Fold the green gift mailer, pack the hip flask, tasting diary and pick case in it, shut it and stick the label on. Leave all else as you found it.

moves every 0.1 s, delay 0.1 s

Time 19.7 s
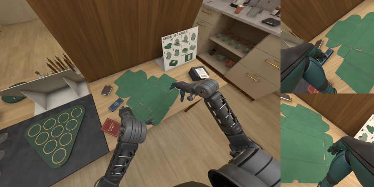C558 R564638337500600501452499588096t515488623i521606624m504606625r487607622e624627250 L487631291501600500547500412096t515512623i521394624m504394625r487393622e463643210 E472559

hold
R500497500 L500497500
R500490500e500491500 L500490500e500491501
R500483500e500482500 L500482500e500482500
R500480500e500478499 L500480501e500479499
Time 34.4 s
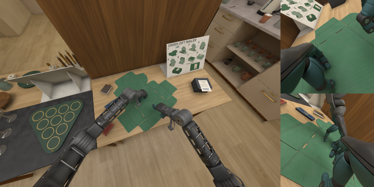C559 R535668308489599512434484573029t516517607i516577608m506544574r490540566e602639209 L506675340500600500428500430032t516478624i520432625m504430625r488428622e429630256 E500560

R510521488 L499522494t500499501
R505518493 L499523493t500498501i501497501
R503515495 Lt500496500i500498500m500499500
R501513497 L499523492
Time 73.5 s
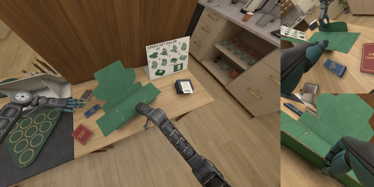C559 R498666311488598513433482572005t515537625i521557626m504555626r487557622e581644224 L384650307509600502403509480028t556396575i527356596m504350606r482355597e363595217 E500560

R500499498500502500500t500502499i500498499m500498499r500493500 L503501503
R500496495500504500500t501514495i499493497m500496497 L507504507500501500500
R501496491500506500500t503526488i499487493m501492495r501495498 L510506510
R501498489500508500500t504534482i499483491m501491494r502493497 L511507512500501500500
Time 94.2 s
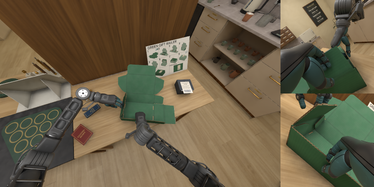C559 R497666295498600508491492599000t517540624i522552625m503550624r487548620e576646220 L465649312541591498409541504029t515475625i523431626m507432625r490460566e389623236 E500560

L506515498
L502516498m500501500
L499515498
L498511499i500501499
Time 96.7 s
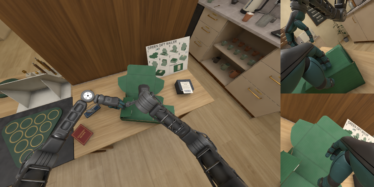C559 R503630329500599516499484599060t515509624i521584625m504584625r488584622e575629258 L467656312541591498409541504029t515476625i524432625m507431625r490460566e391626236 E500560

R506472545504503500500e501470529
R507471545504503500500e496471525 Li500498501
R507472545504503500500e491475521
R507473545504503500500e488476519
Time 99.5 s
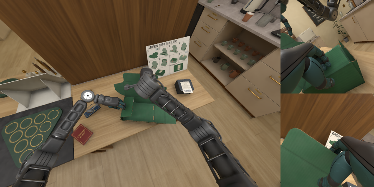C559 R506610339502596526508474596060t515509624i520584625m504584625r488584622e574617269 L467656312541591498409542504030t515476625i524430625m507431625r490460566e391626236 E500560

R498497475 Li500502501
R499499484 Lm499499501
Li500502500m500499500
hold
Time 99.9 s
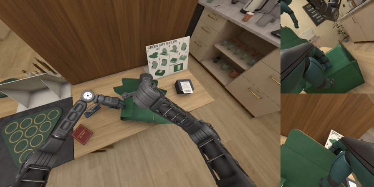C559 R505609329502597526508474596060t515509624i521584625m504584625r488585622e574619268 L467656312541591498409541504030t515476625i524431626m506431626r490460566e391626236 E500560

hold
hold
hold
L504506501500501508500
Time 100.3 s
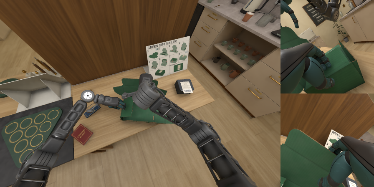C559 R505609329502597526508474596060t515509624i521584625m504584625r488585622e574619268 L467656312541591498409541504030t515476625i524431625m507430625r490460566e391626236 E500560

L509510502501501516500
L511512503501501519500
L511514503501501519500
L510517502501501519500
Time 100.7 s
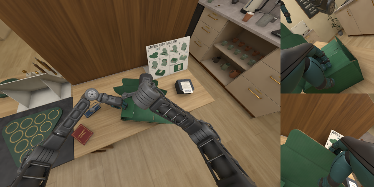C559 R505609329502597526508474596060t515509624i521584625m504584625r488585622e574619268 L469657313526597498404526506029t515476625i524433625m507432624r490460566e392623241 E500560

R501500499 L507517500501501519500i499500501m499499502
L502514499501500519500i499499501
L500515499501500519500
L499518498501500520500m500501502
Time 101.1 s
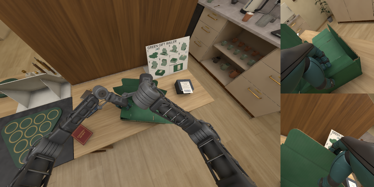C559 R505609329502597526508474596060t515509624i521584625m504584625r488585622e574619268 L472661314497600501400497508033t515478625i523430626m506430624r490460566e396621249 E500560

L496522498501499520500t500497499i500501499
L494526498501499520500t499494499
L491530498500499520500i500503499m500495504
L488529498500499516500t500485498i500505500m500496504r500500499
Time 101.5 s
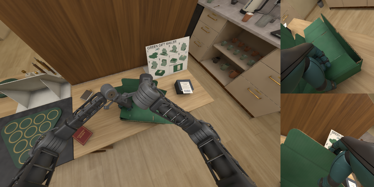C559 R505609329502597526508474596060t515509624i521584625m504584625r488585622e574619267 L474663314475597504404475508037t516486625i523432624m506436621r490460566e401619255 E500560

Lt500480497i500504501m500495504r500500497
Lt499477497
Lt499476496i499504501m500496503r500500497
L483524497499500506500t499475496i499505501r500499498
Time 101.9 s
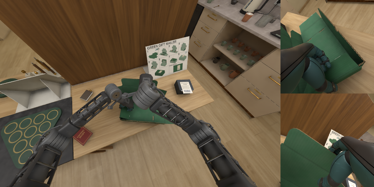C559 R505609329502597526508474596060t515509624i521584625m504584625r488585622e574619267 L474663314470595503405470507039t517489625i524433623m506437620r490460564e402619256 E500560

L482511497499500501500t500474496m500497503r500499498
L480496497499500495500
L483489496499501491500t500475495i499509499m500501502r500500499
L492484496499501488500
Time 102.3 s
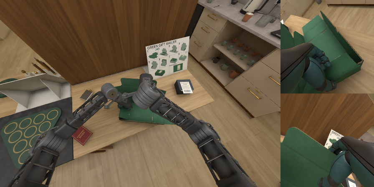C559 R505609329502597526508474596060t515509624i521584625m504584625r488585622e574619268 L470661314479598501402479508035t517481625i524431625m506431624r490459561e397619252 E500560

L495484497499500487500i499510498m499507498r500500498e484496487
L492486495499500486500i499510498r500499498
L487492493499500485500t501488497i499508498r500499497
L486498493499500485500t500493499i500505499m500502500
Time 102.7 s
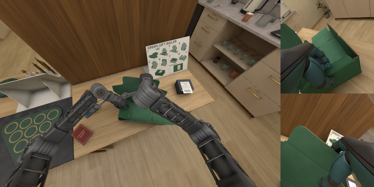C559 R505609329502597526508474596060t515509624i521584625m504584625r488585622e574619268 L468655312498600500400498508024t516473624i523434625m506433624r490459559e391618247 E500560

L489501495499500486500t500497500i500503500m501500501r500499498
L491503497499500487500t500499500i500502500m501498501
L494505499499500490500t500500499i500501500r500500501
L497507499499500494500t500498500i500502500m500500501r500501502
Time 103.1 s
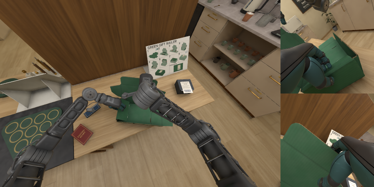C559 R505609329502597526508474596060t515509624i521584625m504584625r488585622e574619268 L465655309520598499402520508023t516472624i524435625m506433624r490457557e387620239 E500560

L500507499t499505501i500494500m500498501r500501505
L500508499t499506501i500494500r500501505
Li500494500r500501506
Lt500502500r500501505
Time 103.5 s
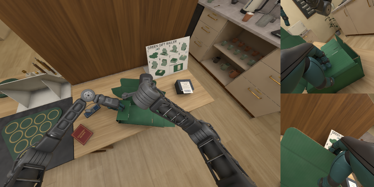C559 R505609329502597526508474596060t515509624i521584625m504584625r488585622e574619268 L464656309527596498404527508029t515475624i524432625m507430625r490459561e387621237 E500560

L500500500500500500500t500499500
Lt500499500
Li500501500m500501501
Li500502500
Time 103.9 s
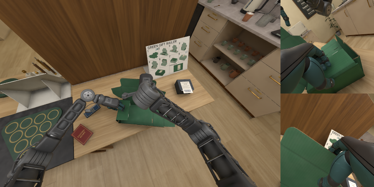C559 R505609329502597526508474596060t515509624i521585625m504584625r488585622e574619268 L464656310527596498404527508031t515476624i524428625m507431625r490460566e387621237 E500560

hold
Lm499500500
L501504499m499499500
L501507499500500502500
L501507500m500499501
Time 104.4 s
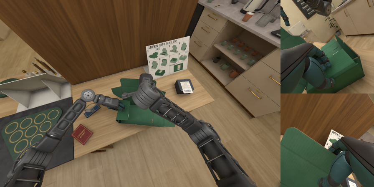C559 R505609329502597526508474596060t515509624i521585625m504584625r488585622e574619268 L464656309527596498404527508031t515476624i524430625m506431625r490460566e387621237 E500560

Li500501500
Li500502500
hold
Li499503500
R499500496 L499507499
R497500491
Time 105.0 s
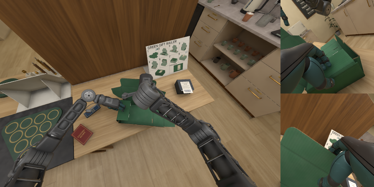C559 R505609329502597526508474596060t515509624i521585625m504584625r488585622e574619267 L465656309527596498404527508031t515476624i524429626m506430625r490460566e388621237 E500560

R495500488 L499508499i499504499m500501501
R494500488 L499509500
R496500492 Li499505499m500502501
R499501496 L499510499i500505499
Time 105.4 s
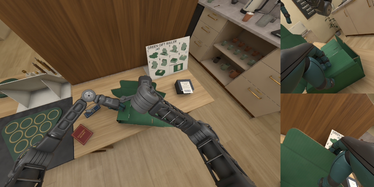C559 R503609325502597526508474596060t515509624i521585625m504584625r488585622e573620267 L465656309527596498404527508031t515476624i524429626m506430625r490460566e388622237 E500560

L499511499
L498513499
L498514499m499503502
L498515499i499506499
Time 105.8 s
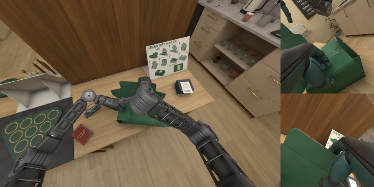C559 R503609324502597526508474596060t515509624i521585625m504584625r488585622e573620267 L465657310528596499404528509032t515476624i524429626m507429625r490460566e388622237 E500560

L498516499
L497517499i499506499m499505501
hold
L496515499i499508498m499508500
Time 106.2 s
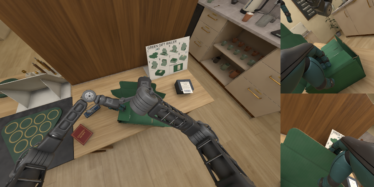C559 R503609324502597526508474596060t515509624i521585625m504584625r488585622e573620267 L465658310529596499405529509033t515476624i524429626m507426626r490460566e388622237 E500560

Lm499509500
Lm499510500
Li499509498m499511499
hold
Lm499512499
R499500499 Li499509499m499512499
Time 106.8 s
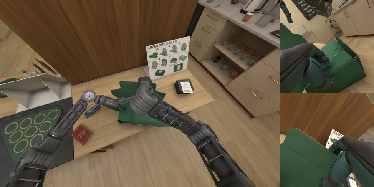C559 R503609324502597526508474596060t515509624i521585625m504584625r488585622e573620267 L465658310529596499405529509033t515476624i524430625m507427626r490460566e388622237 E500560

Lm499513499
Lm498513498
R499500499 Li499509498m498513498
Lm498513498
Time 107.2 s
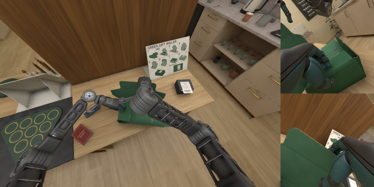C559 R503609324502597526508474596060t515509624i521585625m504584625r488585622e573620267 L466657309529596498405529509031t515476624i523431626m506428626r490460566e388622237 E500560

L495515499499498505500t500508500i500499499m499505499
L495514498499495505500t500520500i500486500m498490500
L495513498499492504500t500530500i501467501m498473501
L496509497500491504500i500467499m497472500
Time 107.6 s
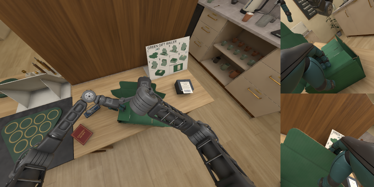C559 R503609324502597526508474596060t515509624i521585625m504584625r488585622e573620267 L465659309528596499404528505052t515489625i523422626m506420626r490460566e387622235 E500560

L498501497500490503500t500516498i500477497m499474498
L499497497500490502500t500506499i500494498m500483497
L499498497500490501500i500501500m500490497
L498499497500490501500m501498499
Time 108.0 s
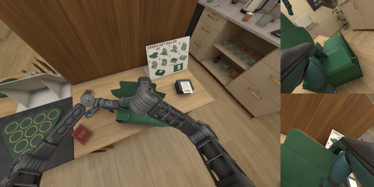C559 R503609324502597526508474596060t515509624i521585625m504584625r488585622e573620267 L464659308525597502403525492096t515509624i524394624m504391625r490460566e385622231 E500560

L498501497500491501500i500502501m502506501
L498501497500491501500m502508502
L499501496500490501500
L499502496500490501500i499503501m501505501
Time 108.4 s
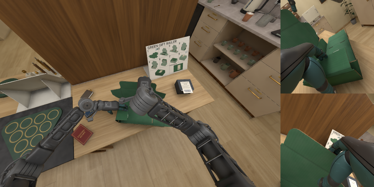C559 R503609324502597526508474596060t515509624i521585625m504584625r488585622e573620267 L463659307523597506406524477096t515510624i524395625m506393625r490460566e381620225 E500560

L499502496500490501500
L499502496499490501500m500505501
L498503495499490501500m499506501
L499503495499490501500i499502501m499506501
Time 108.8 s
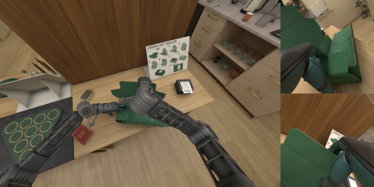C559 R503609324502597526508474596060t515509624i521585625m504584625r488585622e573620267 L463659305522597508409523464096t515510624i524396625m507393625r490460566e379620222 E500560

L499503495499491502500m499507501
L499503495499491502500m499507501
L499503495499490502500m499507501
L499504494499490502500
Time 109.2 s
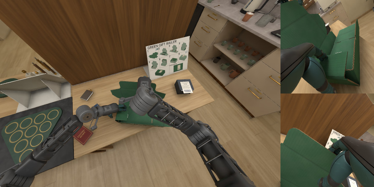C559 R503609324502597526508474596060t515509624i521585625m504584625r488585622e573620267 L463659304520597511415522452096t515510624i523398626m507395625r490460566e378619218 E500560

L500504493499489502500m499506501
L502505492498486502500i500499500
L503505491498482501500m500507501
L504505491498481501500i500498499
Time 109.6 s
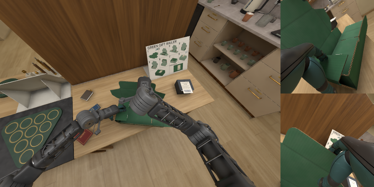C559 R503609324502597526508474596060t515509624i521585625m504584625r488585622e573620267 L464659301516598514425521438096t515510624i523398626m506395625r490460566e378621213 E500560

L505505491498481502500
L506505491498481502500m499509502
L507505491498480502500i501499500m499510502
L508505493497480502500
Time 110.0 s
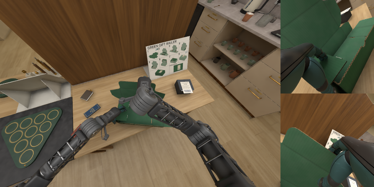C559 R503609324502597526508474596060t515509624i521585625m504584625r488585622e573620267 L466659299512598517445521419096t515510624i523397625m507394625r490460566e387629204 E500560

L508505495497481501500m499511501
L509505496497481501500
L510505496497480502500m498511502
L510505497497480501500
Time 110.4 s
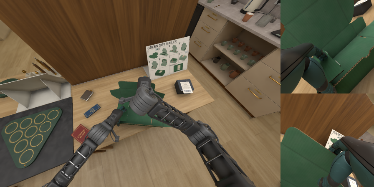C559 R503609324502597526508474596060t515509624i521585625m504584625r488585622e573620267 L470659297507598519470520407096t515510624i524396625m507395625r490460566e402639198 E500560

L509505498497483501500
L504505498497490501500
hold
L499505497m499509501
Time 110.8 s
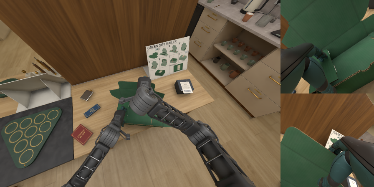C559 R503609324502597526508474596060t515509624i521585625m504584625r488585622e572620267 L473659297502598520492520402096t515510624i524396625m506397626r490460566e415645196 E500560

hold
L500505498t500493501i500508501m500508500
L500506499497500500500i500510501m500505500
L500506500496500500500i500504500
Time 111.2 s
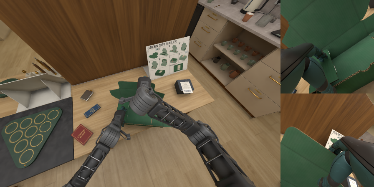C559 R503609324502597526508474596060t515509624i521585625m504584625r488585622e573620267 L473659297502598519492519402092t515506625i524401626m506397625r490460566e416645196 E500560

L500506501t500497499i500502499m500506500
L501506502496499501500t500497500m499507501
L501505503496499501500t500502500i500502500
L501504503496500500500m499507501
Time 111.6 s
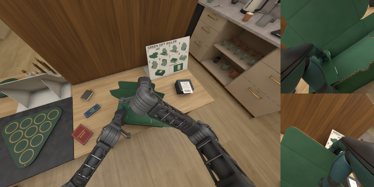C559 R503609324502597526508474596060t515509624i521585625m504584625r488585622e573620267 L473660298501599517493517402085t515502624i524405625m507399624r490460566e417645198 E500560

L501505503495500500500t501488501i499505501r500500499
L501506502t501474501i499511501m500510501r500500497
L502507501496500500500t502463498i499515500m500514500
L502508500495500500500t502470499r500500497
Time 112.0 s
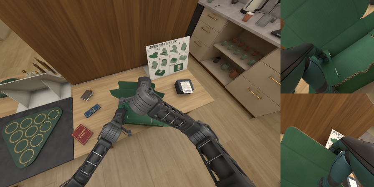C559 R503609324502597526508474596060t515509624i521585625m504584625r488585622e573620267 L474660299501599514493514401075t514497625i523414626m507401625r490459564e418646200 E500560

L501508500495500501500t502479498r500500497
Rr499500499 L500507500495500501500t502486497i500504499m498516500r500500497
Lt502491499i500500499m498514501r500500497
L500507500496499500500t502495499i501497500m498511501r500500497
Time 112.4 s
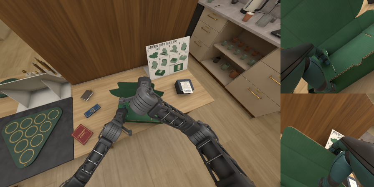C559 R503609324502597526507474596060t515509624i521585625m504585625r487585622e573620267 L475661299501599511492511401058t513487625i523423625m508404624r490459561e419646202 E500560

Lt502498499i501495500m498509501
Lt502498500r500499498
R502500504500499500500 Lt502499500i500497500m498507502r500499500
R508501517500498500500 Lt502499500r500499502
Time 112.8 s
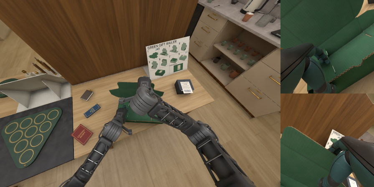C559 R503609324502597526508474596060t515509624i521585625m504585625r487585621e573620267 L475661299501599511492511401062t513490624i524419625m508406623r490459558e419646202 E500560

R516502527500498500500r501499500 L499507498t502500500i500498500m499506502r500500504
R524502525500498500500 Lt501500500r500501504
R532502517 Lm499505501
R542501506e535500488 Lr500501502
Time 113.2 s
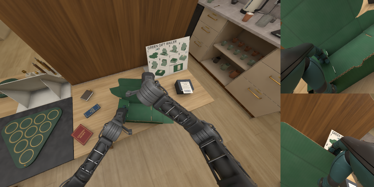C559 R511609334502597526504474597060t515509624i521584625m504585625r488585621e581620266 L475661300501599511492511401065t515491624i524416625m508407624r490459562e419646202 E500560

R548501499500499500500 Lr500500502
R546503496500495500500
R539507494499491500500 Li500499500
R533510493498487499500 Lt501500500r500500501
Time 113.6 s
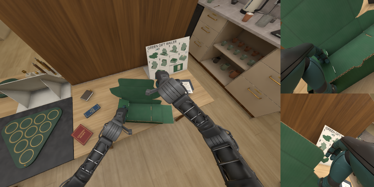C559 R528610335501597526501474597060t515509624i521584625m504585625r488585621e594620259 L475661300501599511492511401065t515491624i524416625m508407624r490459564e419646202 E500560

R528512493498484498500
R526513493498482499500
R526513493497482499500
R526513493497482499500 Lt500508500i500491500m498500501
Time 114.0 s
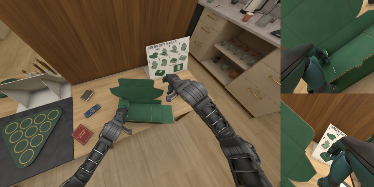C559 R543616331496597523475477594060t515509624i521584625m504585625r488585621e613618245 L475661300501599511492511401066t515492624i524415625m508406624r490459565e419646202 E500560

R526513493498482499500
R526512493498482499500 Lt500504500i500497500m499504501r500500501
R526512493498482499500 Lt500503500i500498500m499501502
R524511494498484499500 Lm498501502
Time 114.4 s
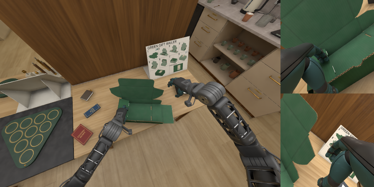C559 R554621329493598518450481584060t515509624i521584625m504585625r488585621e625612234 L475661299501599511492511401076t515498624i524409625m508405624r490459565e419646202 E500560

R513507496499491499500
R503503498499497500500 Lm498501502
hold
Lm498502503
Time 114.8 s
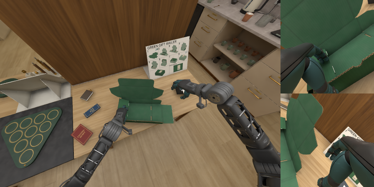C559 R559624327492598516440483578060t515509624i521584625m504585625r488585621e627610232 L475661299501599511492511401079t515500624i524407625m507405624r490459566e419646202 E500560

L500500499500500500500
hold
hold
hold
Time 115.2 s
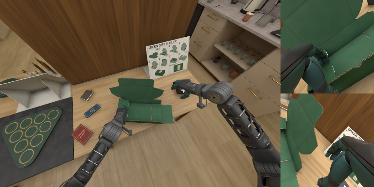C559 R559624327492598516440483578060t515509624i521584625m504585625r488585621e627610232 L475660299501599513492513401079t515500624i524407625m506406627r490459566e419646202 E500560

Lm499501500
R500501499500499500500
R505503499500497500500 L499503500m499501499
R512505499499494500500
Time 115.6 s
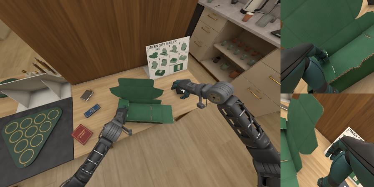C559 R559624327492598516439483577060t515509624i521584625m504585625r488585621e627610232 L475660299501599512492512401079t515500624i524407625m506406626r490459566e419646202 E500560

R519508496498489499500 Lm500501499
R523511494498484499500
R525513494498482499500
R526513494498482499500
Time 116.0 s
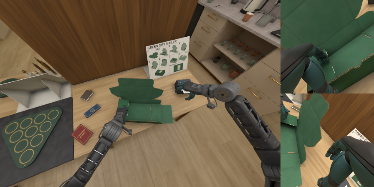C559 R567628325491599512426485565060t515509624i521584625m504585625r488585621e631607229 L475660299501599512492512401079t515500624i524407625m506406625r490459566e419646202 E500560

R526512493498482499500
R526512493498482498500
R525513494498482498500
R525513494498482499500 Lm501502500
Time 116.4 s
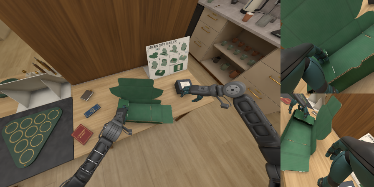C559 R579633322491599507410489543060t515509624i521584625m504585625r488585621e632605228 L475660299501599512492512401079t515500624i524407625m506406625r490459566e419646202 E500560

R522517494498484499500
R519524495498487498500
R511535497499492499500 Lm500501501
R504544499
